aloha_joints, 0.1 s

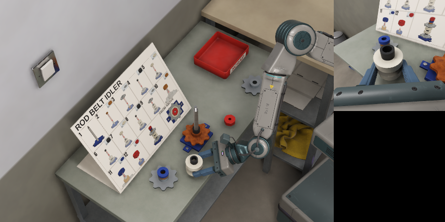R joints -39 55 43 111 -149 57 -45, 326 610 43, 55 72 -43, 79 -61 0, 51. Torso joints 453. Camera -399 1219 1621, 49 -35 -80, -64 -76 -6
[-0.686, 0.968, 0.749, 1.935, -2.603, 0.994, -0.794, 0.46, 0.453]

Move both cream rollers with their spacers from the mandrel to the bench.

[-0.702, 1.014, 0.730, 1.922, -2.637, 1.018, -0.773, 0.42, 0.454]
